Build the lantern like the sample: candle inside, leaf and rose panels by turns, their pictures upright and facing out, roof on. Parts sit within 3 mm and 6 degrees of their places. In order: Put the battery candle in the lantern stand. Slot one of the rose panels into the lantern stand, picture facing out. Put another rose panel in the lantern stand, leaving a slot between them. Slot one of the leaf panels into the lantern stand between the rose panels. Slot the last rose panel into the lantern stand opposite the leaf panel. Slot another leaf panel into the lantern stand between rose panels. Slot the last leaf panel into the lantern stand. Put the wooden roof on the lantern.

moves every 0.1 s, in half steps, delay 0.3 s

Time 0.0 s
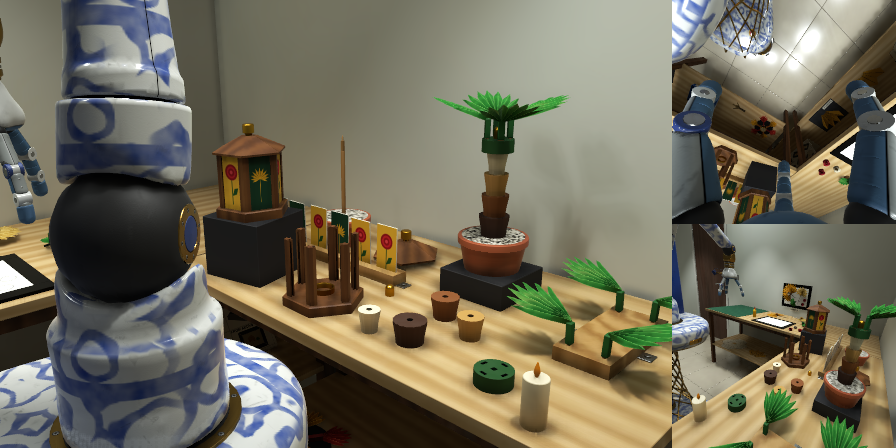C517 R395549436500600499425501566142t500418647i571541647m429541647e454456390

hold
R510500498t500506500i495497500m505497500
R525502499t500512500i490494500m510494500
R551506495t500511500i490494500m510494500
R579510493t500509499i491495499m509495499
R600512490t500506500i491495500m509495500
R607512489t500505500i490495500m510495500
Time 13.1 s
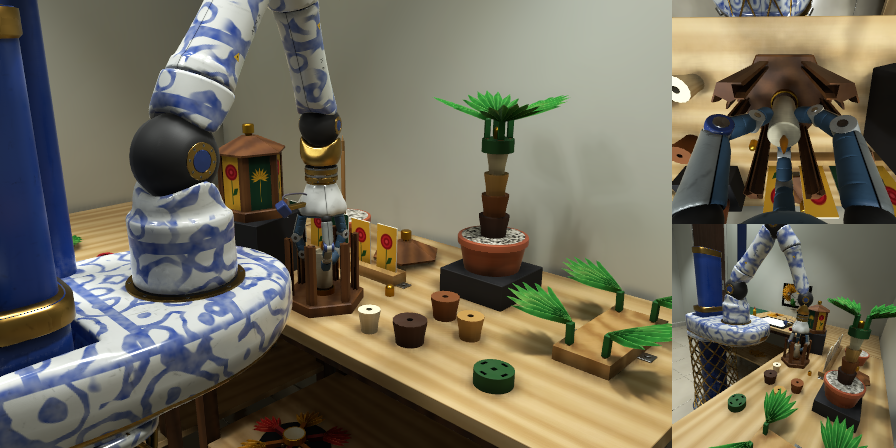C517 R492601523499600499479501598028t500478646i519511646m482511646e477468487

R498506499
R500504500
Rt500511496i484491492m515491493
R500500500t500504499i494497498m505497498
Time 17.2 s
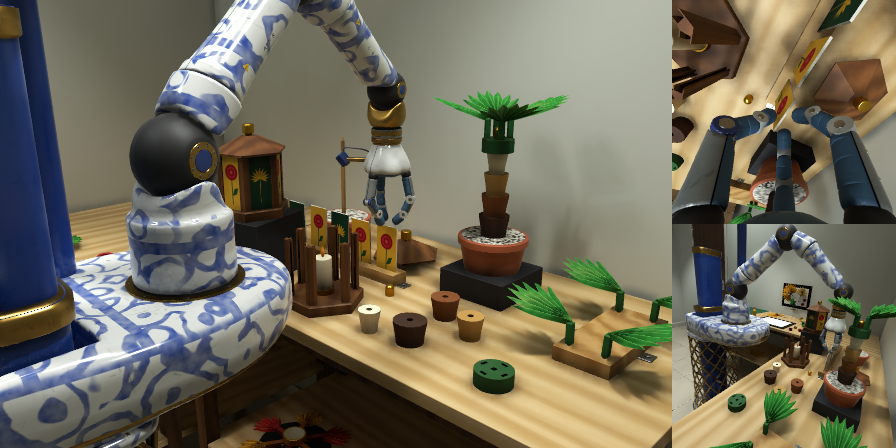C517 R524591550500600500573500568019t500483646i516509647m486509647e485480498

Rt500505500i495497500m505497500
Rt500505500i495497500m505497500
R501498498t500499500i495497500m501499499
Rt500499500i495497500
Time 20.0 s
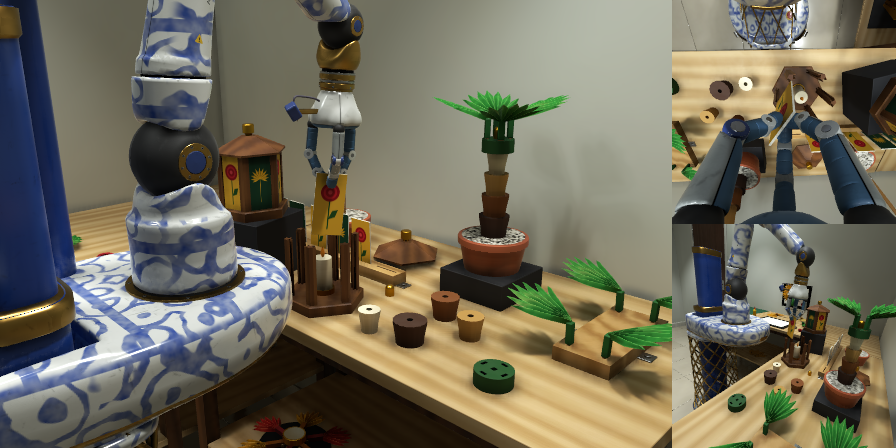C517 R496560511490599497479501598000t500490647i506504646m495504646e460454459

R500502500
R498506499498498499500
R497510501499498497500
R496512503
R499512502499500497500
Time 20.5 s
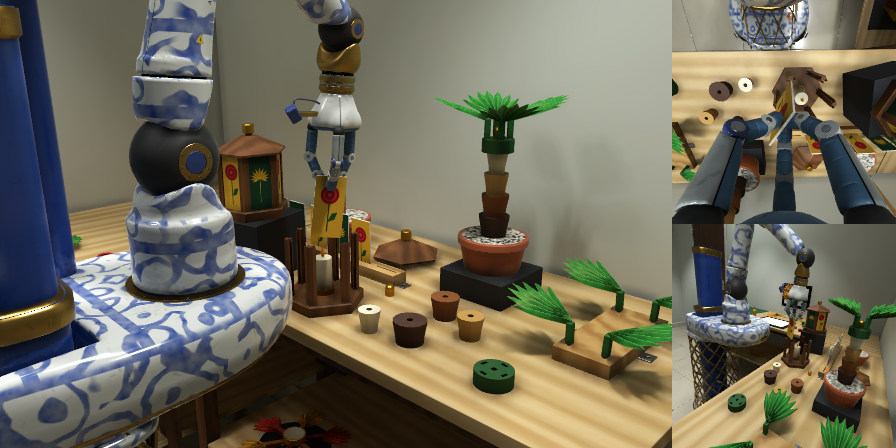C517 R496561510490599496479501598000t500490647i506504646m495504646e460454460

R502512501
R503510499
R504506500
R506504501
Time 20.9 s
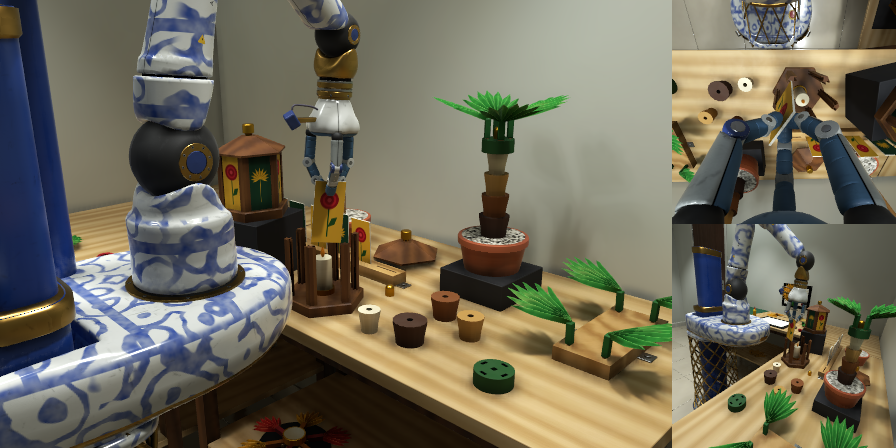C517 R496564511492600496479502598000t500490647i506504646m495504646e461454461

R502506501501500498500
R496510498502500496500
hold
R497502501501500498500
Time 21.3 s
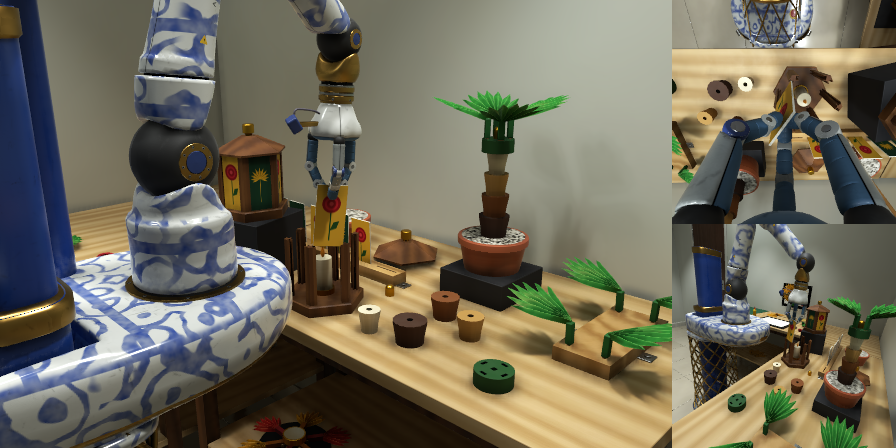C517 R497565511493600496479502598000t500490647i506504646m495504646e462455462

hold
R500500500
hold
R496506498500500496500
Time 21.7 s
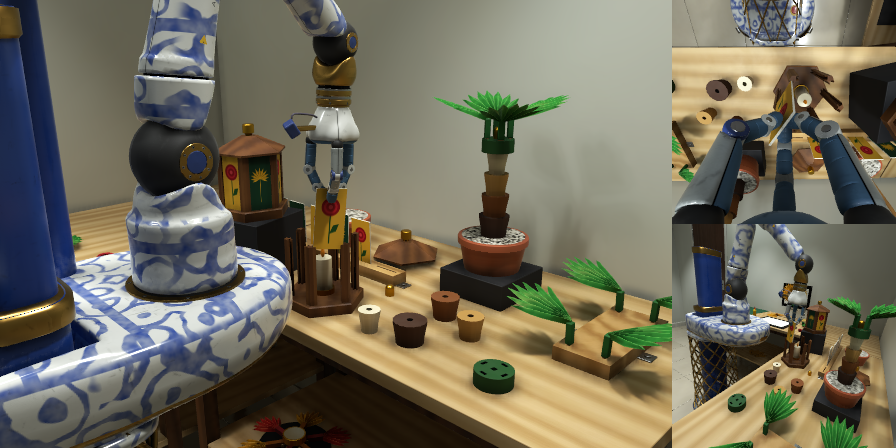C517 R496566511494600497479502598000t500490647i506504646m495504646e461454461

R490514498502500492500
R488530497503500488500
R488550497503500488500
R492568498
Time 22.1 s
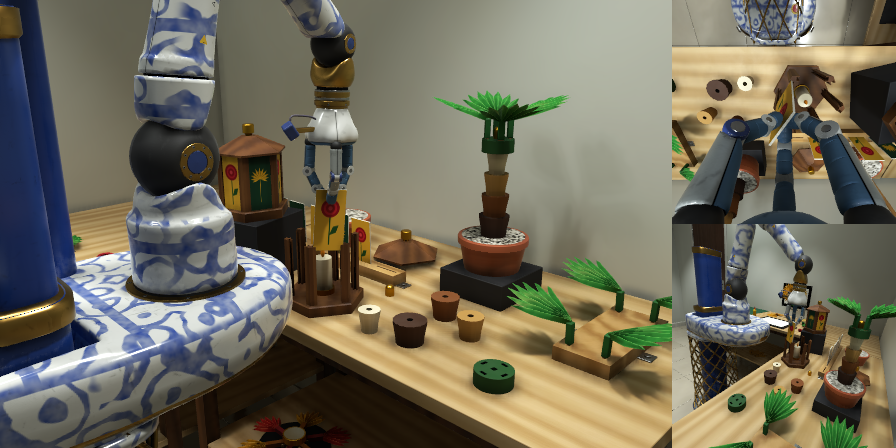C517 R495568511497600497479502598000t500490647i506504646m495504646e460454461

R496578500502500496500
R498576499
R498562499
R498546499
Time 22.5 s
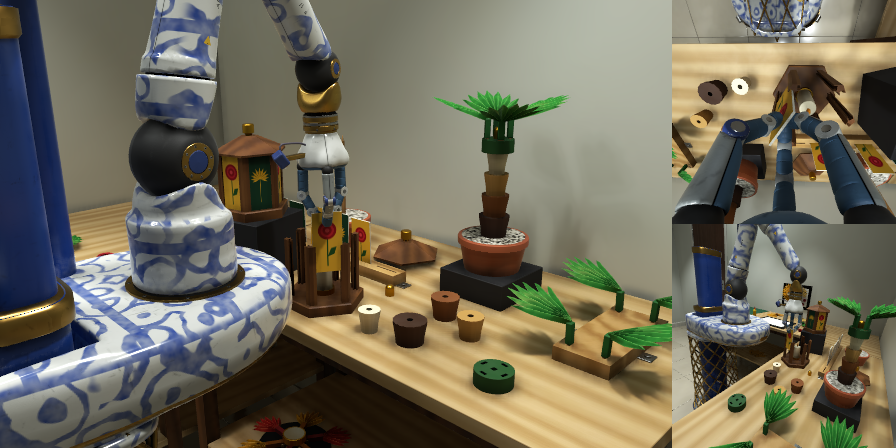C517 R494581510503600498479502598000t500490647i506504646m495504646e465456467

R500530500t500515492i483490488m518489488
R501514498t500507496i492495495m508495495
R500504500t500499500i501500500m499500500
R500502500t500499500
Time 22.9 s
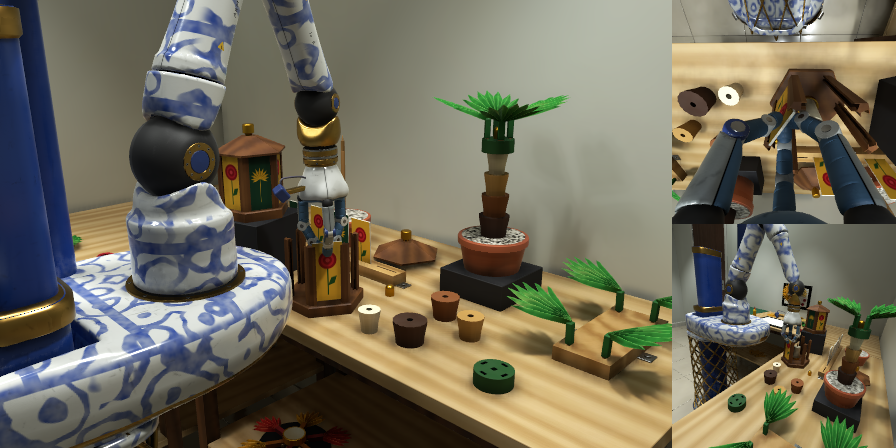C517 R494591510503600498479502598000t500490647i506504646m495504646e470460474

Rt500499500i501501500m499501500
Rt500498500i501501500m498501500
Rt500497500i503502500m497502500
Rt500493499i506503500m493503500
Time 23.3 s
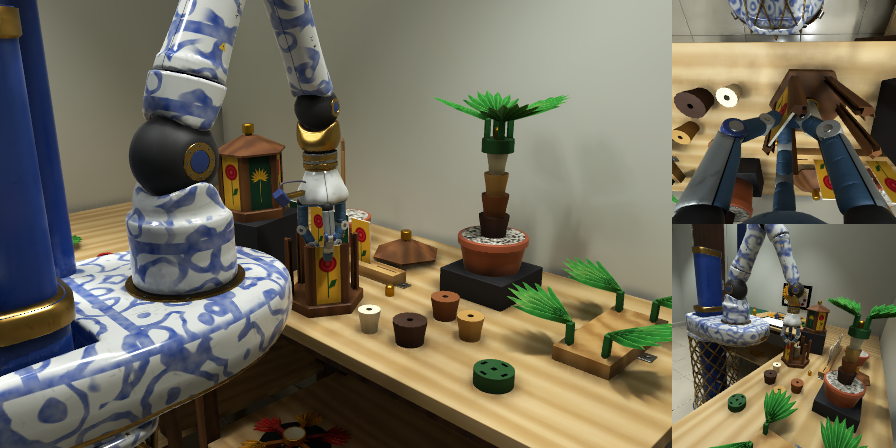C517 R494592510503600499479502598005t500488647i508506647m493505646e471460475

Rt500496499
hold
hold
Ri501500500
Ri501500500m499500500
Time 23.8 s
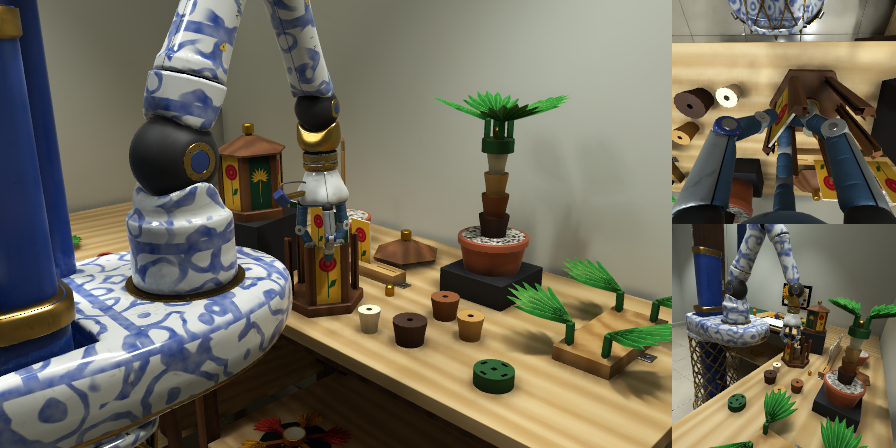C517 R494592510503600499479502598016t500482646i513508646m487508646e471460475

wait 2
R500486500t500496500i504502500m496502500
R500470500t500495500i505503500m495503500
R502458501i505503500m495503500
R504454506499504502500
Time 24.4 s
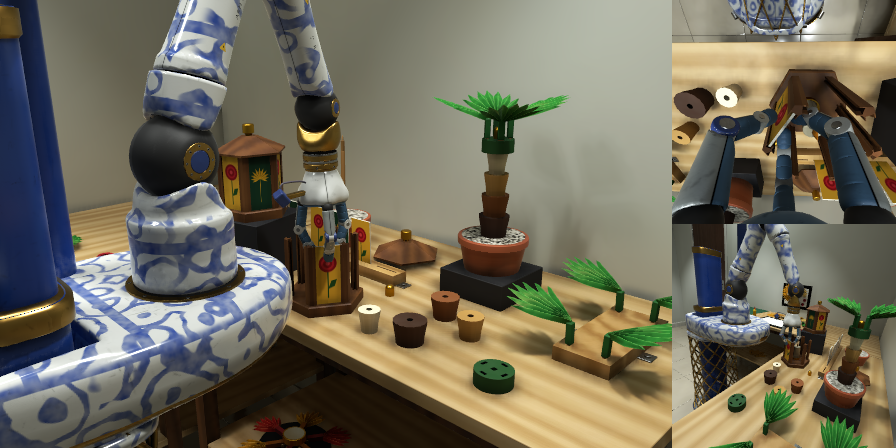C517 R494591510503600498479502598019t500482646i515509647m485509646e470460474

R511456532499520502500
R520462560500538500500
R527476584502552501500
R532486597502560501500
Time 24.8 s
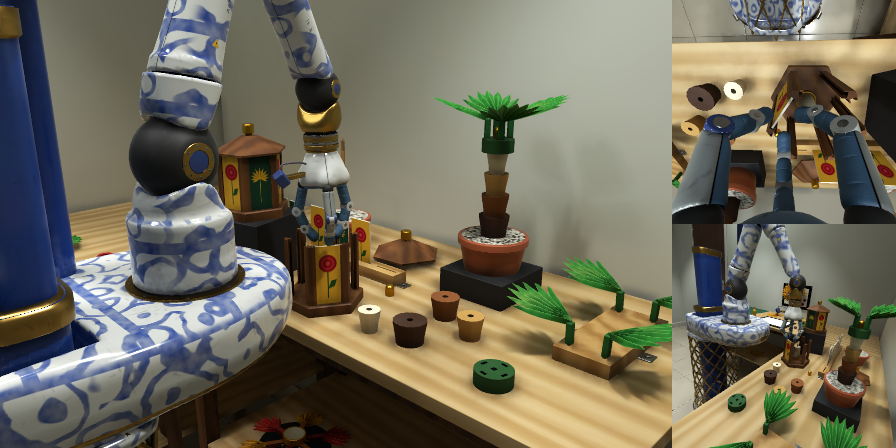C517 R495582513502600498485502599029t500478646i520511647m480511646e466457469

R534496600502560501500
R533500602502560501500
R535504603504558500500
R534508600504556500500
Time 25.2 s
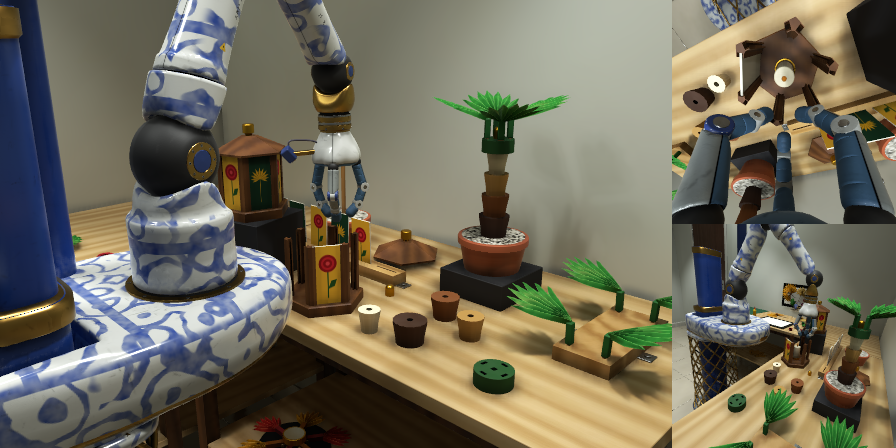C517 R501578532501600498526502597030t500478646i520512647m480511646e471462480

R532514595503552499500
R528520586503546499500
R518526560503530499500
R512526530503516499500
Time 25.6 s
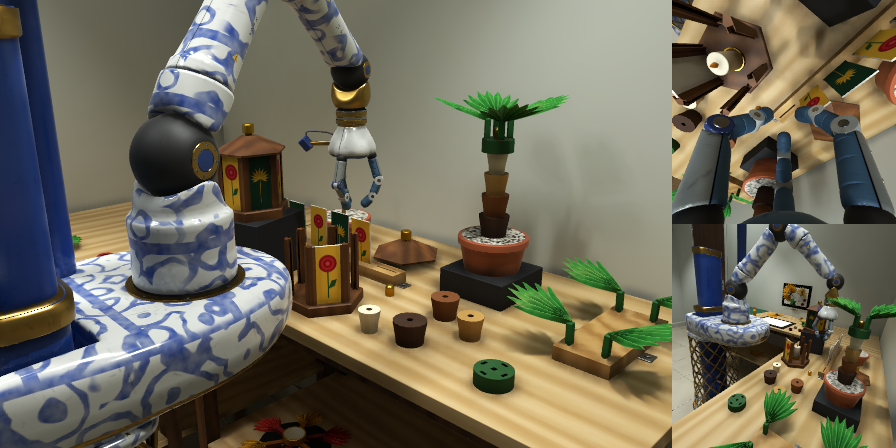C517 R509580556499600498565502576030t500478646i520512647m480511646e476473495

R504516511
hold
R500500500503500499500
hold
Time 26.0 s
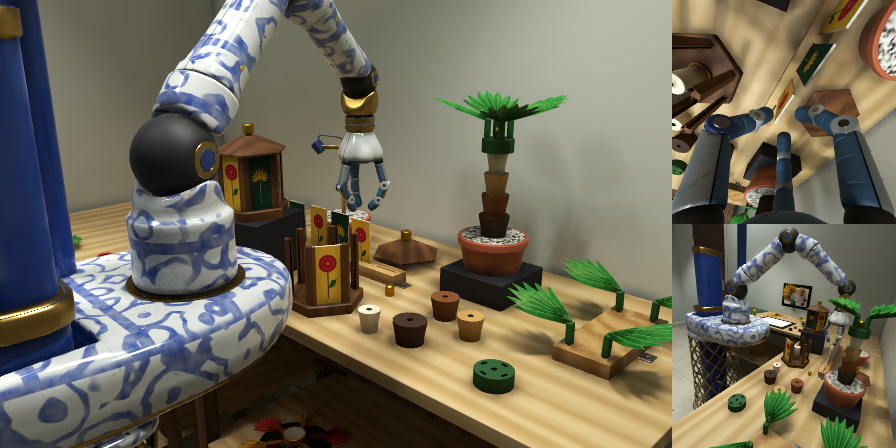C517 R511585562499600499573501568030t500478646i520512647m480511646e478480502

hold
R501508498t500502500i498498500m502499500
R503520499t500504500i496497500m504498500
R503536499
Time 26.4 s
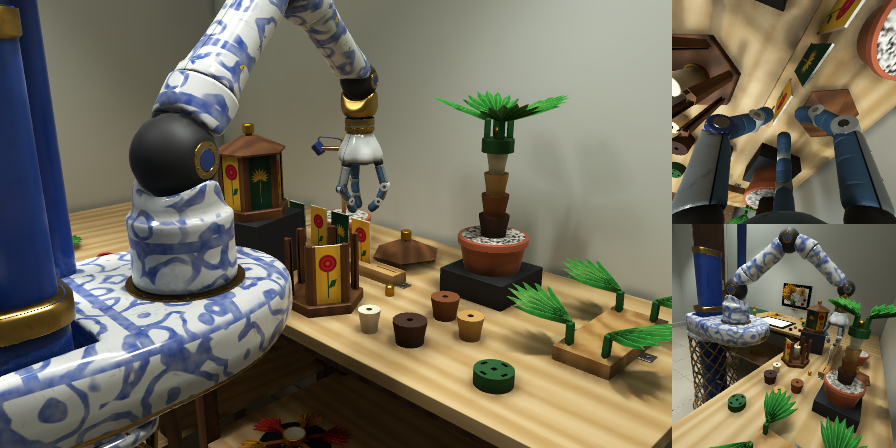C517 R511585562500600500574500568030t500478646i520512647m480511646e477479502

R502546501501500498500t500504500i495498500m504498500
R502540501t500504500i495498500m504498500
R502526501t500504500i495498500m504498500
R501512498t500504500i495497500m504497500
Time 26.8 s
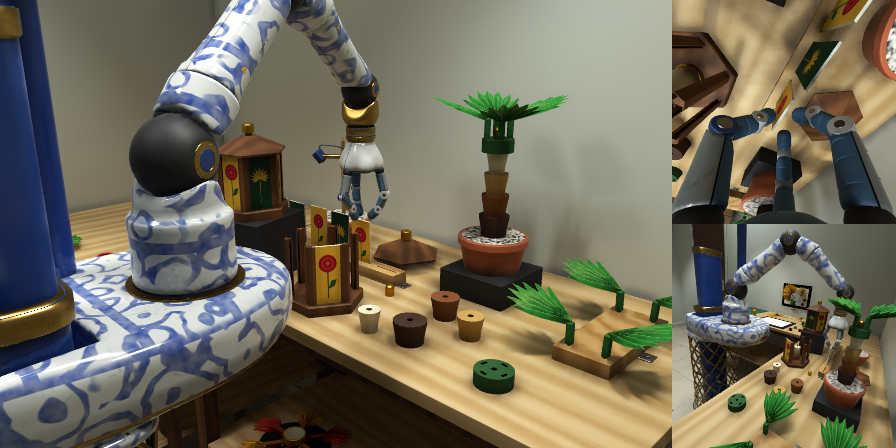C517 R512592562500600500574500568021t500482646i516509647m484510647e479482504

Rt500504500i495497500m504497500
Rt500504501i495497500m504497500
Rt500504501i495497500m505498500
Rt500505500i495497500m505498500
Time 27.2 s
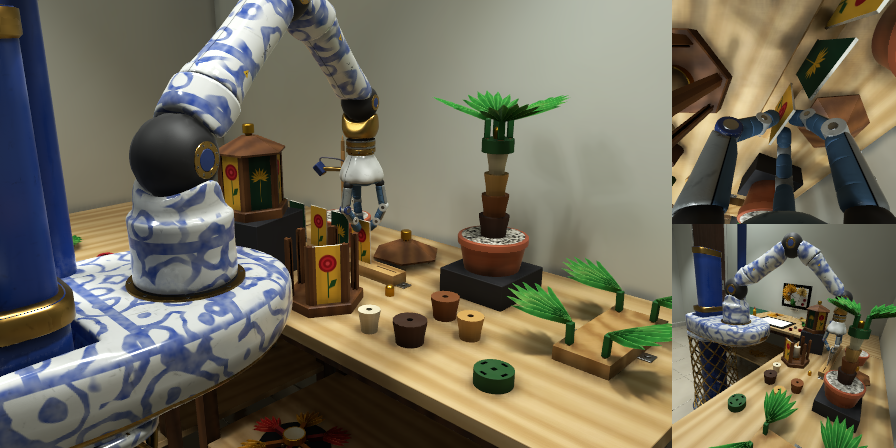C517 R512595562500600500574500568009t500487646i510506647m489506647e479484505

R500500500t500500499i495497499m505497499
R500498500t500506497i494495496m505496497
R500486500t500512493i487491490m511492491
R500472500t500518490i481488485m518489486
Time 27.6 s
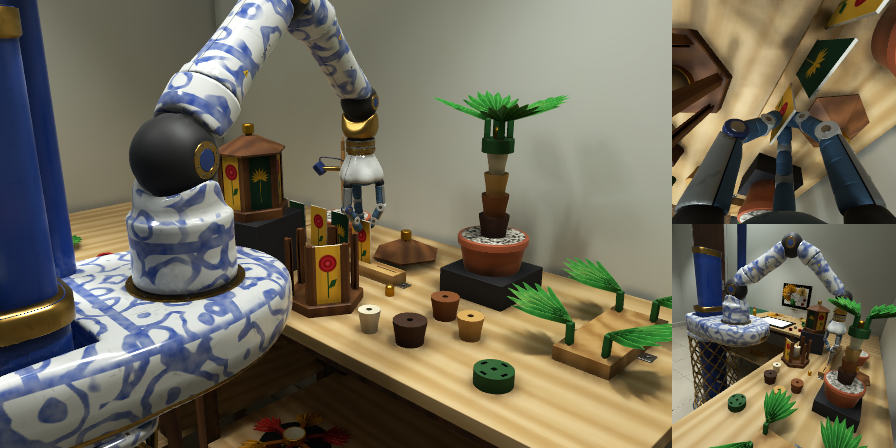C517 R512595562500600500574500568004t500489648i507505648m492505647e479484505

R500460500i480488484m519489486
R498452499500502500500i481488486m518489487
R497432496500504500500
R492416489499508502500i482488486
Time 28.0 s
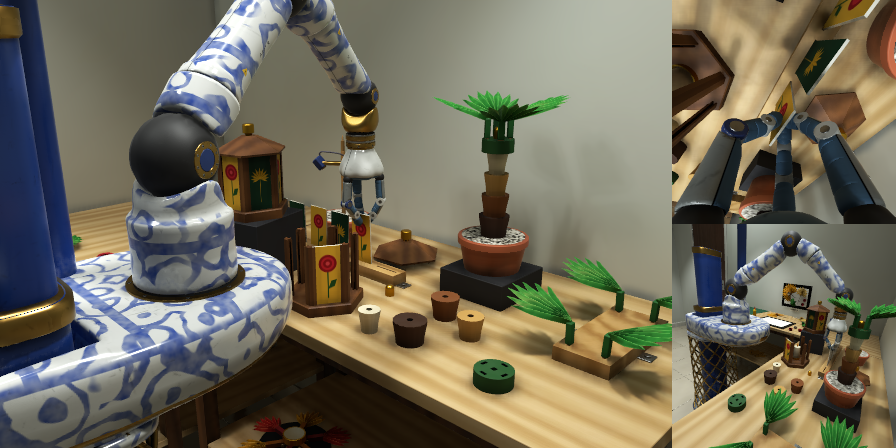C517 R512590562500600500574500568000t500490646i505504646m494504646e478481504

R482408478501520503500
R470410466503532504500
R457422451503544504500
R444436440503552504500
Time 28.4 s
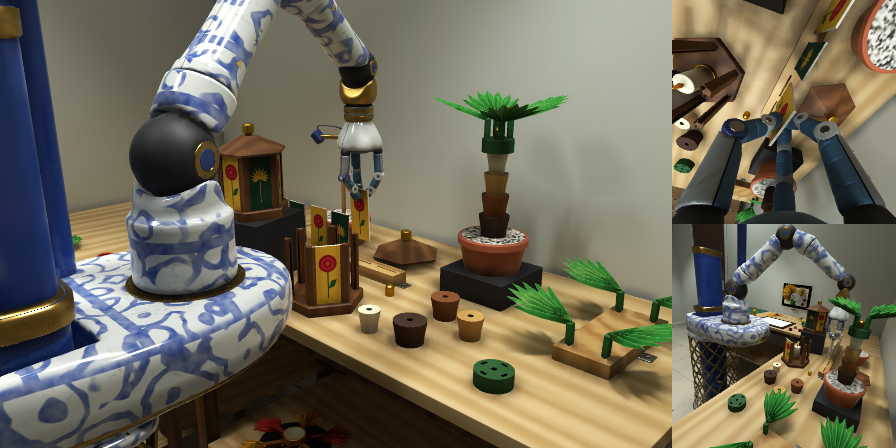C517 R509571559500600501580500559000t500490646i505504646m494504646e474473497

R435452432505558504500
R430464427505562503500
R430478423505564503500
R427486421505564503500
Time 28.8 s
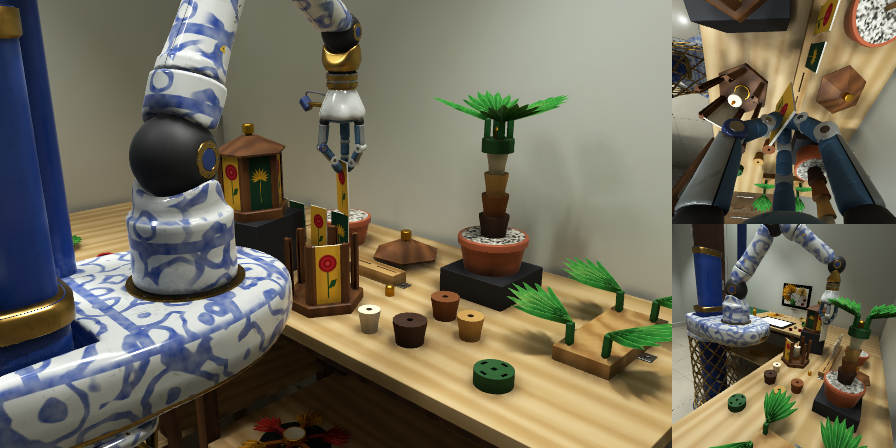C517 R499560548499600505595500530000t500490646i505504646m494504646e464461482

R430498425505558503500
R437510432504552502500
R459520456502534501500
R479524479499516502500
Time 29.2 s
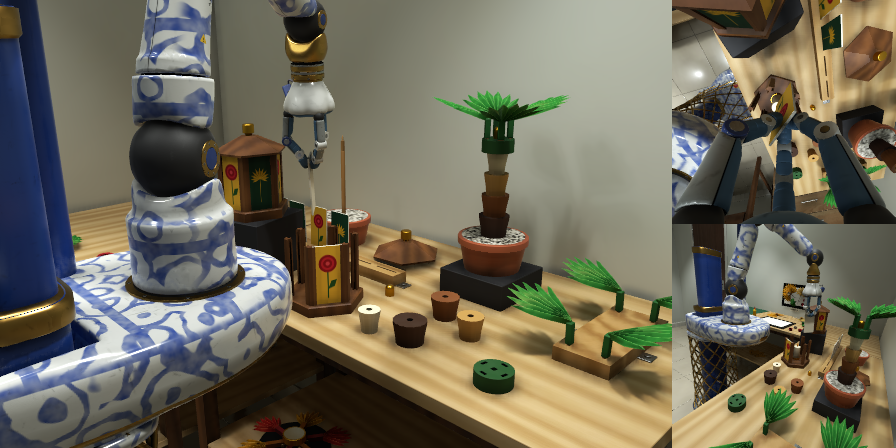C517 R484557532501599510599501485000t500490646i505504646m494504646e454454462

R494518495499506502500
hold
hold
hold
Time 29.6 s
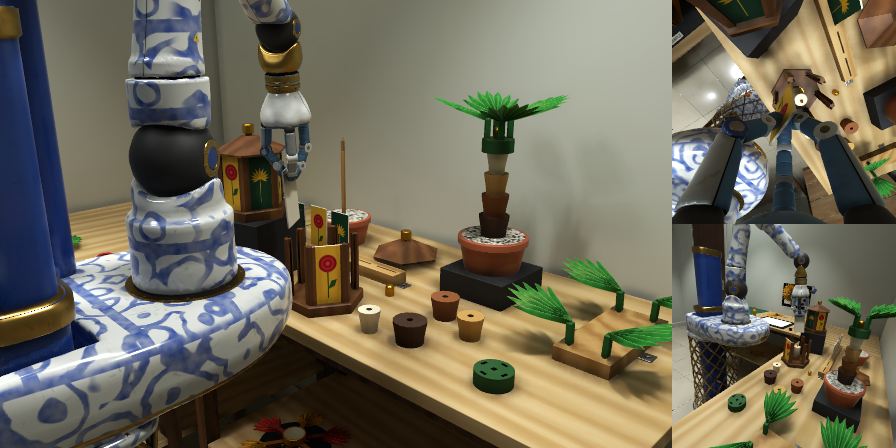C517 R478561526502599510595501469000t500490646i505504646m494504646e452453457

R500502500
R501506498501498503500
R503510499
R504512497
R502512496
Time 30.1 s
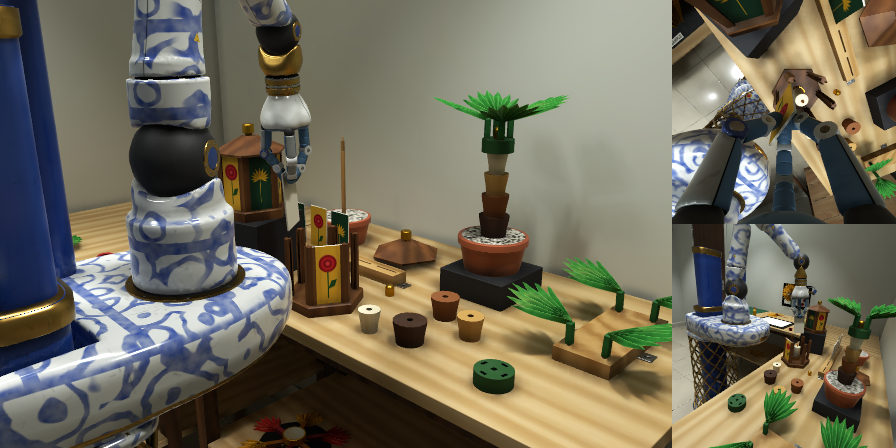C517 R478561526501599511595502469000t500490646i505504646m494504646e452453457

R501510498
R499508497501500503500
R498506495
R498506495500500500500
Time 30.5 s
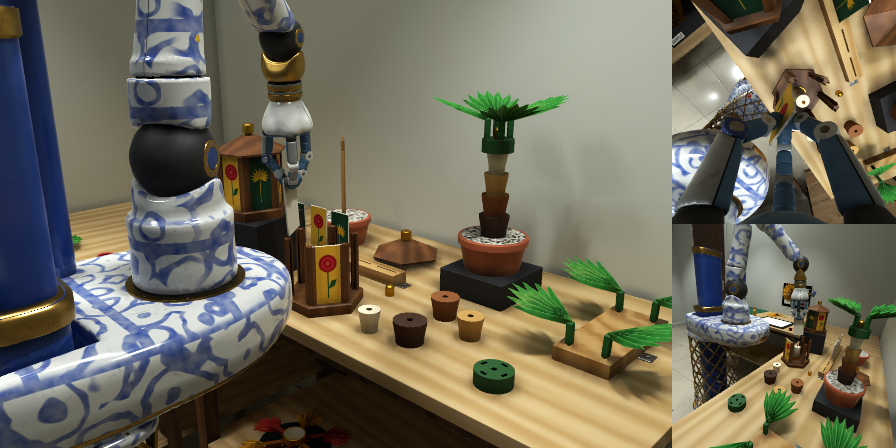C517 R478564525501599511595503470000t500490646i505504646m494504646e453453459

R500508500498500499500
R500510504496500500500
hold
R502502501
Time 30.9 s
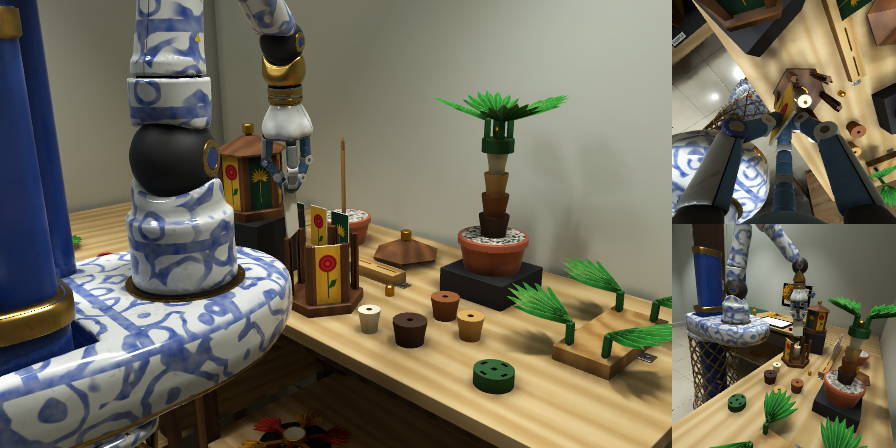C517 R478566524500599511595503470000t500490646i505504646m494504646e453453459

hold
hold
R502512510492500503500
R504528515484500506500
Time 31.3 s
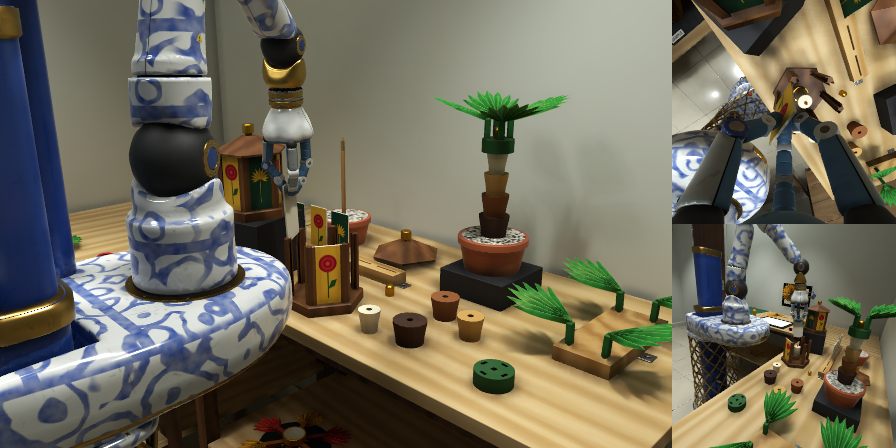C517 R478567525500600509595503469000t500490646i505504646m494504646e453454461

R504558515484498506500
R501582507
R499592502497500501500
R499586502
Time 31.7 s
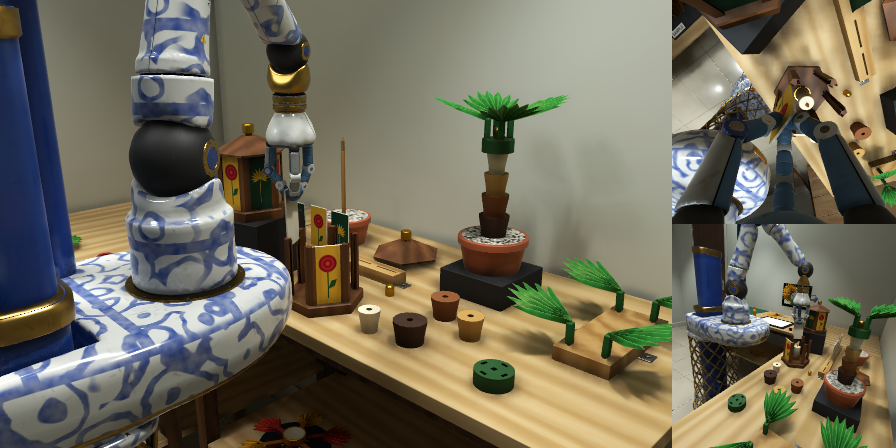C517 R479573527497600501595503470000t500490646i505504646m494504646e456456471

R497562501
R498540499t500512494i487490490m514492491
R498518499t500504498i495496497m505497497e498506514
Rt500499500i501500500m499500500
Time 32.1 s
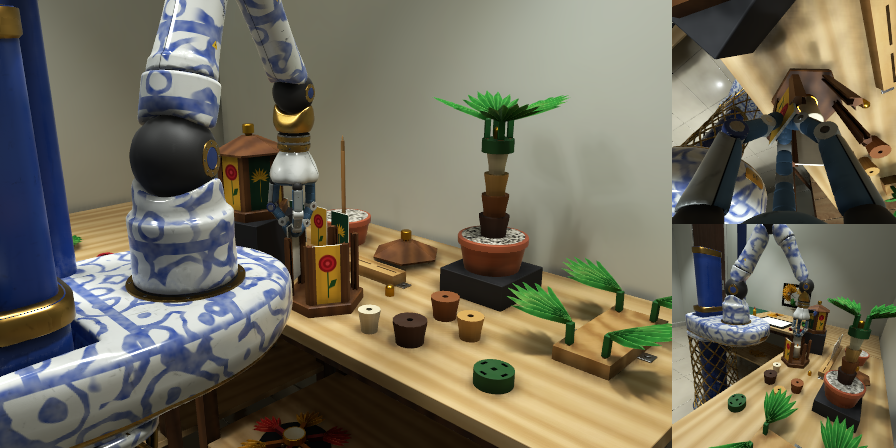C517 R479590527496600499595503469000t500491646i505504646m494504646e460462485

Rt500499500i501501500m499501500
Rt500498500i502500500m499500500
Rt500498500i502501500m498501500
Rt500494500i506503500m495502500
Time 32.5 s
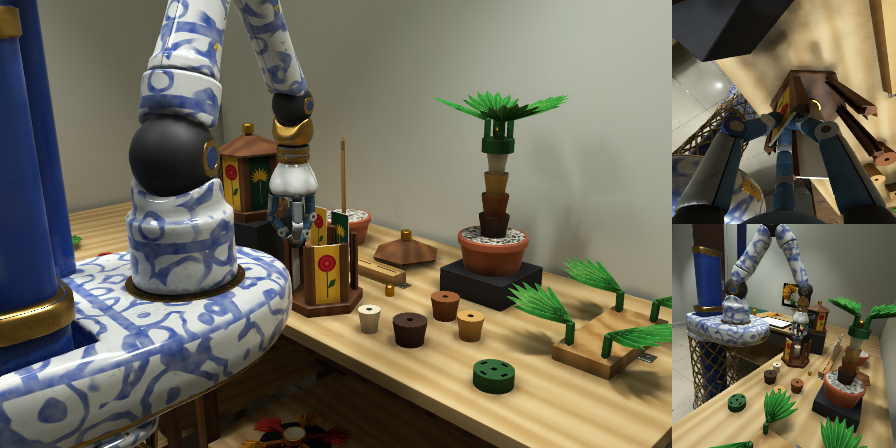C517 R479592527496600500595503469004t500489647i506506647m492506646e460463486

Rt500494500i509504500m493503500
Rt500497500i507502500
Rm497501501
hold
hold
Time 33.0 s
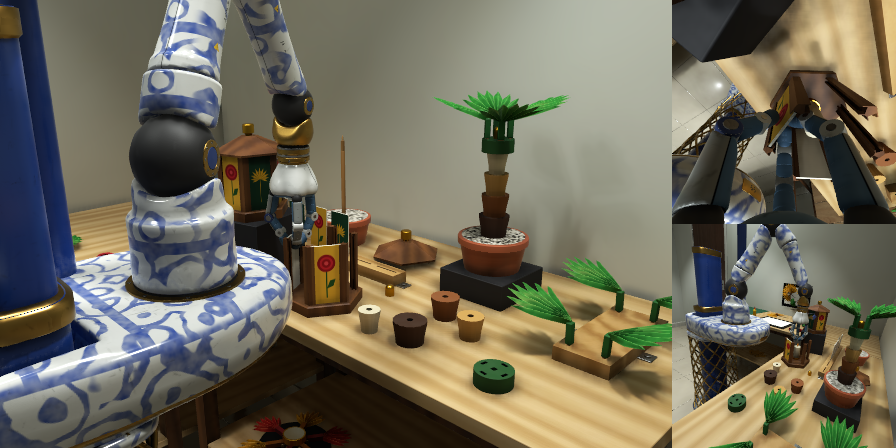C517 R479592527496600500595503469015t500483647i512508646m487508646e460463486

R500484500t500494500i505503500m495503500
R500468500
R501456498
R505452503500496500500
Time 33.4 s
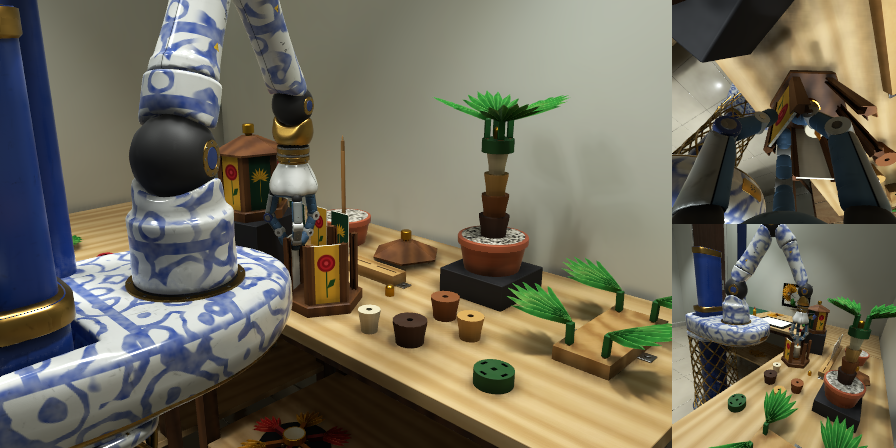C517 R479591527496600500595503469020t500482647i515509647m485509647e460462486

R516448517502484501500
R529450536502472501500
R543464563500456500500
R550480586501444498500
